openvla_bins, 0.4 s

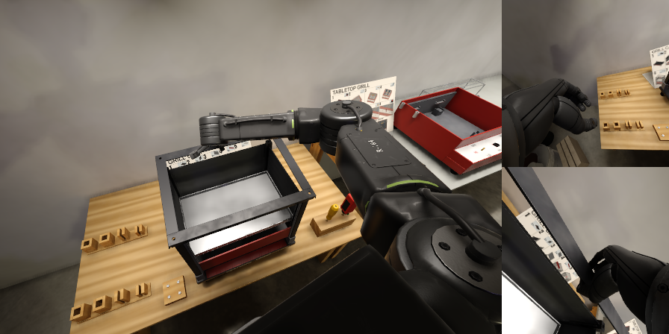R -100 -70 711, 25 46 85, -43 -73 53, 0, tips 16 35 89, 15 53 90, 5 38 53, -8 36 47, -18 35 43. L -539 291 311, 25 44 86, 69 54 -47, 23, tips 13 -21 104, 18 -57 105, 3 -56 105, -10 -58 102, -23 -59 92. Base. Head -29 49. Camera 952, 0 -66 -75

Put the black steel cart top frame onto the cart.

128 129 129 128 128 128 0 128 128 128 128 128 128 128 128 128 128 128 128 128 128 128 128 128 128 128 128 128 71 128 128 128 128 128 128 128 128 128 128 128 128 128 128 128 128 128 128 128 128
